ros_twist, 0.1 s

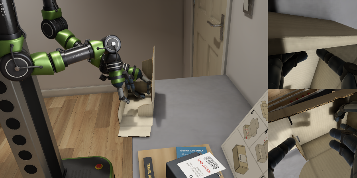R 401 -81 889, 30 32 -90, 21 90 39, 60, tips 0 -39 145, 12 38 147, -12 38 147. L 476 55 805, 48 -14 -87, 88 0 48, 14, tips 0 16 146, 12 -15 146, -12 -16 147. Base. Camera 454 -1041 1423, -3 88 -47, 100 -2 -9

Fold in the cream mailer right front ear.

right_twist: {linear: {x: -0.069, y: -0.043, z: 0.003}, angular: {x: 0.27, y: 0.30, z: -0.62}}
right_gripper: {position: 0.060}
right_thumb: {thumb_x: 0.000, thumb_y: 0.000, thumb_z: 0.000}
right_index: {index_x: 0.000, index_y: 0.000, index_z: 0.000}
right_middle: {middle_x: 0.000, middle_y: 0.000, middle_z: 0.000}
left_twist: {linear: {x: 0.000, y: 0.000, z: 0.000}, angular: {x: 0.00, y: 0.00, z: 0.00}}
left_gripper: {position: 0.030}
left_thumb: {thumb_x: 0.000, thumb_y: 0.000, thumb_z: 0.000}
left_index: {index_x: 0.000, index_y: 0.000, index_z: 0.000}
left_middle: {middle_x: 0.000, middle_y: 0.000, middle_z: 0.000}
cmd_vel: {linear: {x: 0.000, y: 0.000}, angular: {z: 0.00}}
